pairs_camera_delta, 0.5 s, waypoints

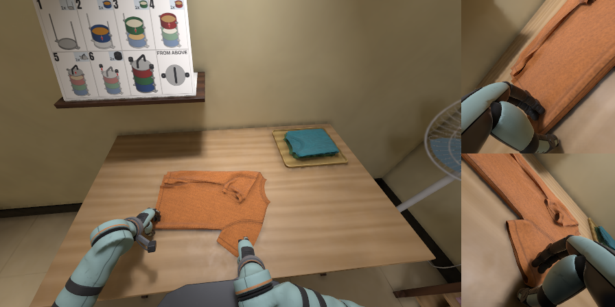R 37 320 538, -1 68 74, 2 -74 68, 34, tips 13 16 105, 18 63 105, 4 63 105. L -260 249 599, 0 68 73, -2 73 -68, 33, tips 13 -17 104, 18 -62 105, 4 -62 105. Base. Head -5 42. Camera 1404, 1 -68 -73

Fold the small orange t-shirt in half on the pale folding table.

R: position x=+0 y=-1 z=+2 rotation rx=-0.2 ry=+0.0 rz=+0.0 grip=-12 thumb thumb_x=+0 thumb_y=+7 thumb_z=+0 index index_x=+0 index_y=-7 index_z=+0 middle middle_x=+0 middle_y=-5 middle_z=+0 | L: position x=+0 y=-2 z=+3 rotation rx=-0.1 ry=+0.0 rz=+0.0 grip=-11 thumb thumb_x=+0 thumb_y=-6 thumb_z=+0 index index_x=+0 index_y=+7 index_z=+0 middle middle_x=-1 middle_y=+6 middle_z=+0 | base forward=+0 left=+0 turn_left=+0.0
